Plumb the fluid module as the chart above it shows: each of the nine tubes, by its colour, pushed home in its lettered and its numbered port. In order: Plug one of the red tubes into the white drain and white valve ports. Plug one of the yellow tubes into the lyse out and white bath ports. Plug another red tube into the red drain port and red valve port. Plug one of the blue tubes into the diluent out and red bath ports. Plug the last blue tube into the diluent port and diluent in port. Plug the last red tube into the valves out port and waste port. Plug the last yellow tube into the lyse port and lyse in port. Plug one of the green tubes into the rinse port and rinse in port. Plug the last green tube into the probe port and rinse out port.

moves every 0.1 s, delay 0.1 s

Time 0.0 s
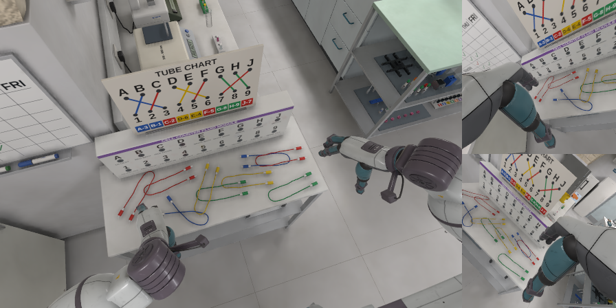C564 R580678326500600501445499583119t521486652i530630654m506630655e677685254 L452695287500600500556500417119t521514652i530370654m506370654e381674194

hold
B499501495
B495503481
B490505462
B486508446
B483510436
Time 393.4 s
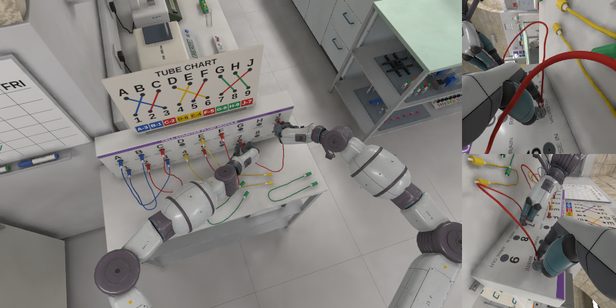C564 R554739401473551582404495472000t522545653i524572655m509556579e662715280 L512763391478550584404505472000t522458653i526430655m509444578e421708261

Lt504481493
hold
hold
hold
hold
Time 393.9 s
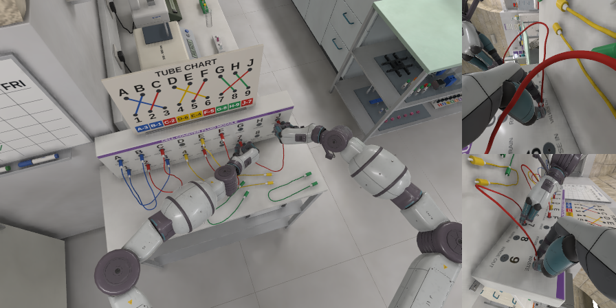C564 R554739401473551582404495472000t522545653i524572655m509556579e662715280 L512763391478550584404505472000t522458652i526430655m509444578e421708261

R499501504 L498502504
R499501505 L497503505
R499502505e497499503 L496503507
R499502506e498498501 L495503508
Re497500503
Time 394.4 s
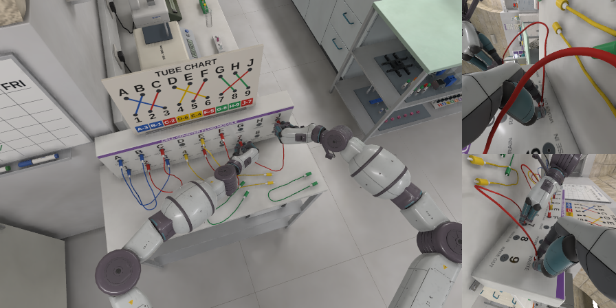C564 R554739402473551582404495472000t522545653i524572655m509556579e661714280 L512764392478550584404506472000t523458652i526430655m509444578e421708262

hold
hold
hold
R499503505
hold
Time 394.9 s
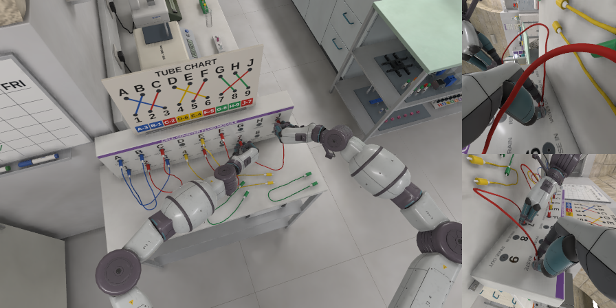C564 R554739402473551582404495472000t522545653i524572655m509556579e661714280 L512764392478550584404506472000t523457652i526430655m509444578e421708262

hold
hold
hold
hold
R499503506
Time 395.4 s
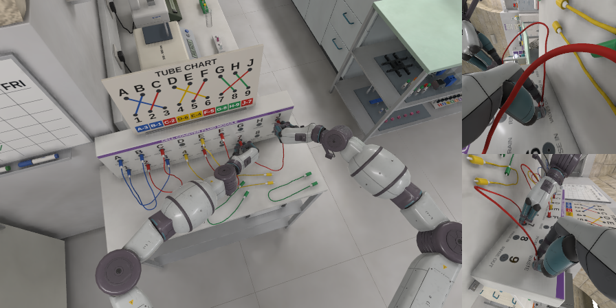C564 R554739402473551582404495472000t522545653i524572655m509556579e661714280 L512764392478550584404506472000t523457652i526430655m509444578e421708262

R498503507
hold
hold
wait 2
R499502505t500510497i502489497 L497502504t502490498i500511497
R500501503t499500500i500499500 L498501502t499500500i500501500
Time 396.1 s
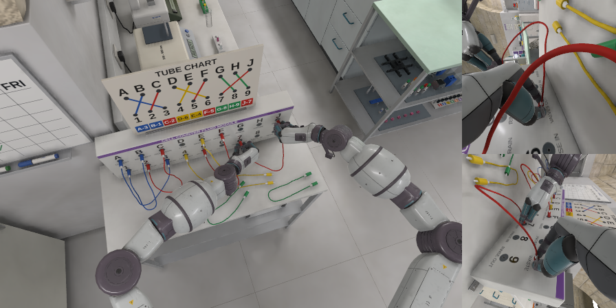C564 R554739402473551582404495472000t522545653i524572655m509556579e661714281 L512764392478550584404506472000t523458652i526430655m509444578e421708262

R500501502t500499500i500501500 L499501501t500501500i500499500
R500501501501500501500 L499501501
R500504496505500502500t500497500i499504500m500500502 L501502496504500502500t500501499i500500499
R503505492509500503500t500494500i499505499m500498508e514509488 L502502491509500503500i500500499
R503506491512500504500t500496500m500499506 L503503488512499503500t500502500i500499500
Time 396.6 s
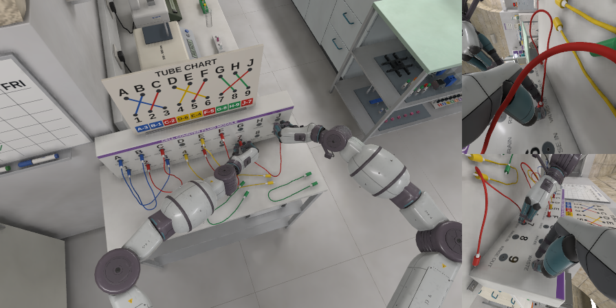C564 R553739402473549583404495472001t522544653i524573655m509556579e662715280 L511764392478549585404505472003t522459652i526427655m509444578e420710261

R502504492512500504500t500497500i500502500m500499508 L503501490513499503500t501502500
R501507494508500503500m500500507 L502504493t500501500i500498500m500500501
L501501498504500501500t500500501i499497500m500501506
Lt499499501i498497500m500501507
Rm500500502 Lm500500507
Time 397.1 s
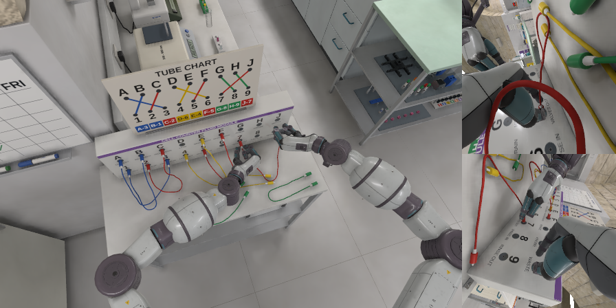C564 R555741399471534590404495472006t522539653i524577655m509554591e668721275 L512764388475534591404505472006t523461652i526425655m509445580e415725259

Lm499500507
Lt499500500m499500507
Lm500500503
L501500499m500500502
Lm500500502
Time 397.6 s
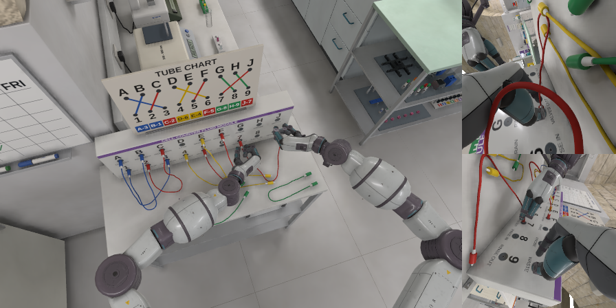C564 R555741399471534589404495471006t522539653i524577655m509554593e668721275 L513764388475534591404505472006t521461653i524423655m508445591e415725259

hold
hold
Lt500497500i500505500
L499500500t500496500i500506500
L499499500t500496500i500507499
Lt500496500i501507499
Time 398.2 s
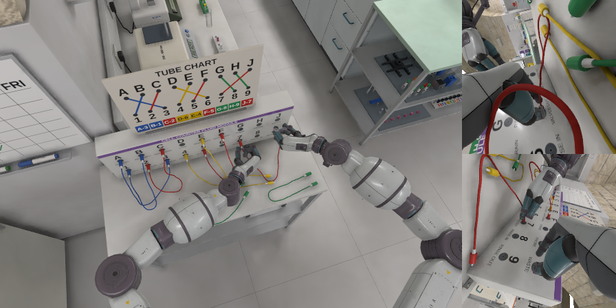C564 R555741399471534589404495471006t522539653i524577655m509554593e668721275 L513764387475534591404505472001t522458653i524428655m508445593e415725259

Lt500496500i501506500
Lt500496500
L499500502t500499499i500502499
L498500503t500493498i501507497m500500498
L497500505t501489497i502511496m500501496
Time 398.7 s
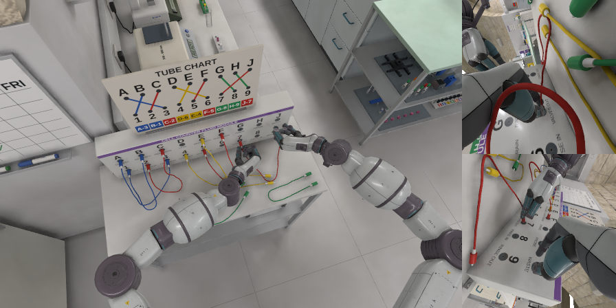C564 R555741399471534589404495471006t522539653i524577655m509554593e668721275 L513764388475534591404505472000t522455653i525433655m508445593e415725259

L497500506t501488497i502512496
L496501508m500500496
L494501510m500500496
L494501510m500500496
L494501510m500500496
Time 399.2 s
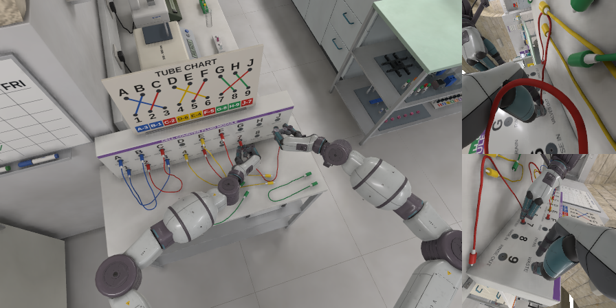C564 R555740399471534590404495471006t522539653i524577655m509554593e668721275 L513764388476534591404505472000t522454653i525434655m508446587e416725259

Lt500494498i501507498m500500496
hold
Lm500499500
L493501511
L492501513
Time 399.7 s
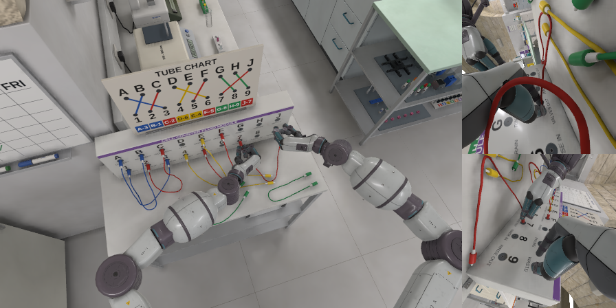C564 R555740399471534590404495471006t522539653i524577655m509554593e668721275 L513764388476534591404506472000t523455653i525434655m508445583e416725259

L490501514m500500501
L490502516
L489503517
L489504516
hold
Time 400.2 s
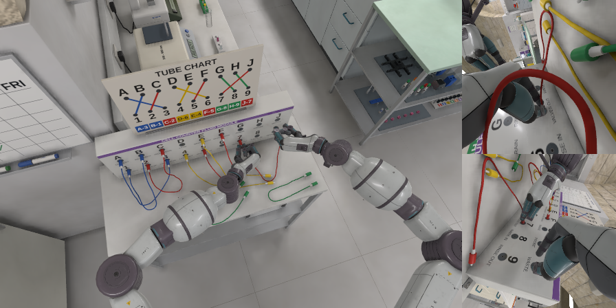C564 R555740398471534590404495471006t522539653i524577655m509554593e668721275 L512763390477535591404506473000t523455653i525434655m508445584e416725260

hold
hold
L488504513
L488503512
L490503512
L492503513
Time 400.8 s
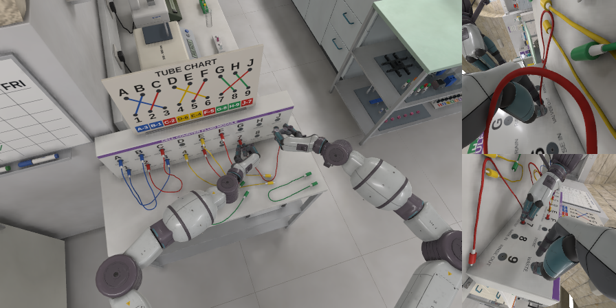C564 R555740398471534590404495471006t522539653i524577655m509554593e668721275 L512763390477535591404506473000t523454653i525434655m508445584e416724260

L492505513
L490507512
hold
L489505512
hold
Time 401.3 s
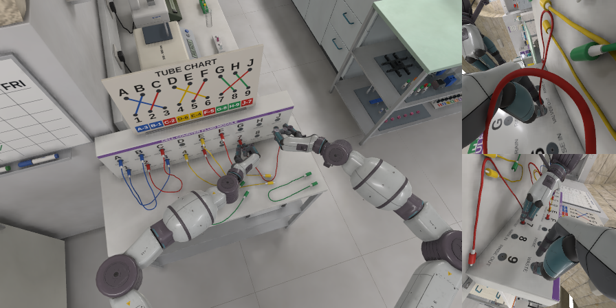C564 R555740398471534590404495471006t522539653i524577655m509554593e668721275 L512763390476534591404506473000t522454653i525433655m508445584e416725260

hold
R499501502i500501500 L494503508m500500501
R499500501 L497501504t499497499i500503499m500501503
R500499499 L499500501t499503500i499495500m500501506
R501497496 L500497497t499507501i499489500m500500507
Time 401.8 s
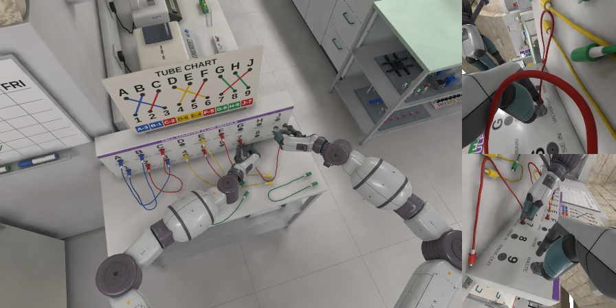C564 R555740398471534589404494471007t522539653i524578655m509554593e668721275 L512763389476534591404506472000t522455653i525433655m508446586e416725260

R504486488500501500500 L503484489t500508501i499489500m500500506e495484497
R506476482499502499500 L507470480500501500500i499491499
R508478481498506499500 L513465471498503500500t500502500i499497500
R507488485497509500500 L517469467496504500500
R505503492496511500500e504477492 L517479470496505500500
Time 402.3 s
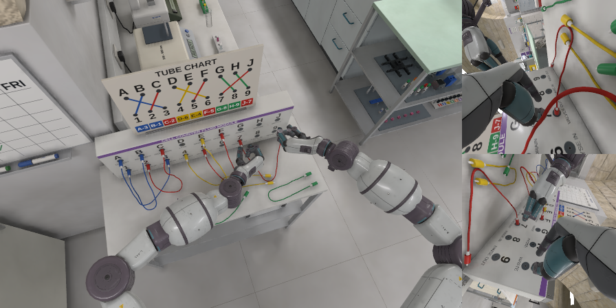C564 R557733392476536590403495477007t522539653i524578655m509554593e672715270 L516752380478535591403505474008t522462653i523421655m508446593e413716258

R504511499496511500500e501487497 L516488477496506499500i500501500
R502517502496511500500 L515495482496506499500
R501516502496511500500 L515494483496505499500
R501519502496512500500 L516495481495506500500
R502523507495516500500 L520492477495508499500
